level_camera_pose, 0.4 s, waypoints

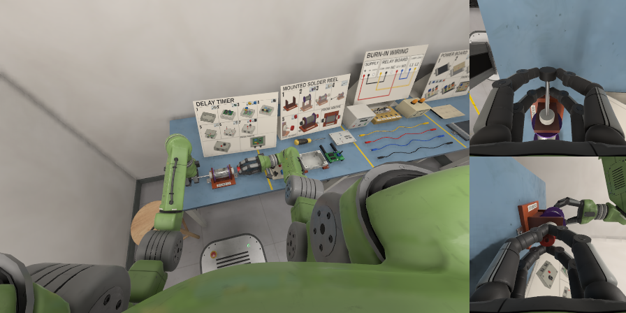R 28 686 364, -97 14 -22, -14 -99 -3, 0, tips 19 -3 146, 18 4 146, -18 1 145, -18 -6 147. L -197 682 314, -2 100 0, -21 0 98, 22, tips 18 19 146, 18 -19 146, -18 -9 147, -18 9 146. Base. Head -13 57. Camera 746, 0 84 54, 100 0 0
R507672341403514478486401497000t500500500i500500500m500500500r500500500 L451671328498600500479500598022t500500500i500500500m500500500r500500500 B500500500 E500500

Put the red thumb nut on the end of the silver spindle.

Rt499507497i500488495m500491495r500512494 L461671331498600500479500598007t500487495i500517494m500519491r500483492
